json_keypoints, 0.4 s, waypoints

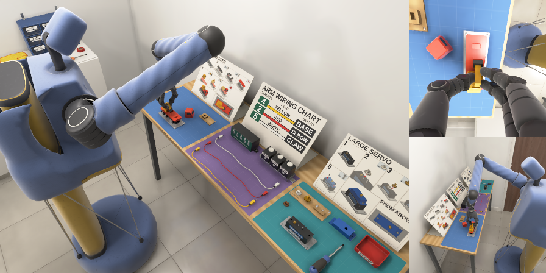R 540 153 107, -3 -1 -100, -99 -13 3, 6, tips 0 -14 176, 15 14 178, -15 14 178. Base. Camera 48 -1158 1154, 36 63 -69, 87 -50 0
{"arm": {"points": [543.7, 153.8, 226.9, 552.4, 154.6, 106.5, 526.9, 151.2, 107.4], "thumb": [0.0, -14.4, 175.7], "index": [15.2, 13.5, 177.6], "middle": [-15.2, 14.1, 177.5]}, "base": [0.0, 0.0, 0.000]}

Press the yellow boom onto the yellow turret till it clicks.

{"arm": {"points": [543.7, 154.7, 218.9, 549.6, 154.2, 98.6, 529.8, 151.6, 99.3], "thumb": [0.0, 8.8, 163.7], "index": [15.2, -4.8, 169.4], "middle": [-15.2, -4.1, 169.1]}, "base": [0.1, 0.7, 0.000]}
